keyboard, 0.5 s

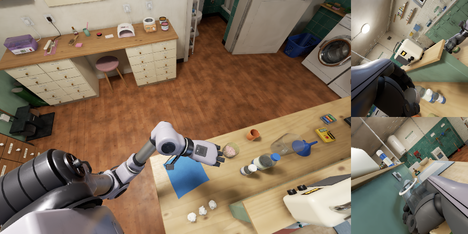R 443 786 -161, 12 17 98, 99 -7 -11, 0, tips 16 39 120, 21 53 122, 5 46 121, -11 48 120, -31 61 109. L 145 564 138, 46 88 15, -84 37 40, 28, tips 15 -24 124, 22 -67 126, 5 -69 126, -12 -60 122, -31 -61 109. Base. Camera 921, 0 86 51, 100 0 0

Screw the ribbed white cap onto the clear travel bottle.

R> a2 r9 s3 q6 j1 thumb 0 -1 0 middle 0 0 1 L> a5 r8 s2 i1 q1 l1 x15 thumb -1 10 5 index 1 -6 3 middle 0 -3 1
